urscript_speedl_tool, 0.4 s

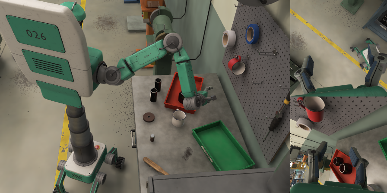R 415 1172 1192, 63 33 70, 6 88 -47, 56. L -647 1162 1706, 26 90 35, 81 -1 -58, 116. Base. Camera 1494, 2 71 70, 100 -2 0

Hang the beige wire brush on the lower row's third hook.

speedl(in_tool([-0.085, 0.162, -0.167, -0.57, 0.07, 0.01]), a=5) # right
rq_move(132) # right
speedl(in_tool([0.000, 0.000, 0.000, 0.00, 0.00, 0.00]), a=5) # left
rq_move(0) # left
set_base([0.000, 0.000, 0.000])
